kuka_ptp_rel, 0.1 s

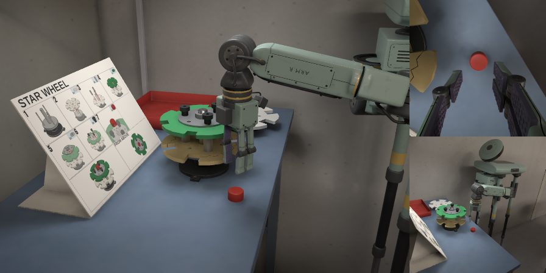R joints -102 106 76 100 72 100 125, 542 368 962, 0 0 -100, -80 60 0, 44. Torso joints 608. Base. Camera 371 1198 1380, 26 -88 -39, -96 -28 -1

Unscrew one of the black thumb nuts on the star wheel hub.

PTP_REL {A1 1.70, A2 1.28, A3 -1.78, A4 -2.25, A5 -1.11, A6 2.12, A7 4.30}
